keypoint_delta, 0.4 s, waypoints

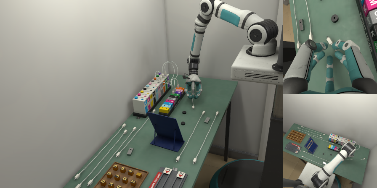R 256 911 1577, -12 77 -63, 15 64 75, 28, tips 0 -22 147, 21 -7 147, 13 18 147, -13 18 147, -21 -7 146. Base. Camera 1775, -5 48 88, 99 10 0

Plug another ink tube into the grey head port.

R491540463506500500504500500t500500500i500500499m500500500r500501500l500499500 B500500500
